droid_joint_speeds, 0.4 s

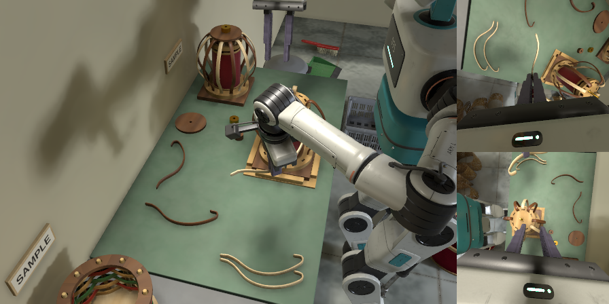R joints 118 32 -93 95 -55 82 -13, 425 -42 328, -3 33 -94, 98 -19 -10, 38. L joints 109 69 -99 108 -65 85 -116, 406 265 215, -4 -32 -95, 42 -87 28, 5. Torso joints 364. Base. Camera 412 1019 958, 10 -73 -68, -99 -13 -1

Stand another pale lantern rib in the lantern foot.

[0.10, 0.27, -0.02, 0.16, 0.45, -0.32, 1.49, 0.70, 0.10, -0.07, 0.18, 0.16, 0.42, -0.19, 1.17, 1.00, -0.001, 0.000, 0.000, 0.000]
